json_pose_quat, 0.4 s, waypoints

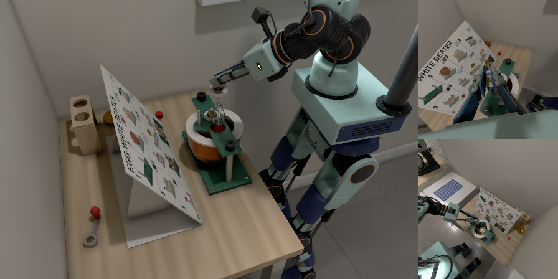R 384 56 304, 53 -56 -64, -73 -69 0, 13. Base. Camera 574 720 758, -17 -70 -69, -97 24 0
{"arm": {"position": [0.384, 0.056, 0.304], "rotation": [0.166, 0.832, -0.360, 0.388], "gripper": 0.013}, "base": [0.000, 0.000, 0.000]}

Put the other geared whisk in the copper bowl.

{"arm": {"position": [0.383, 0.055, 0.294], "rotation": [0.166, 0.832, -0.361, 0.388], "gripper": 0.000}}
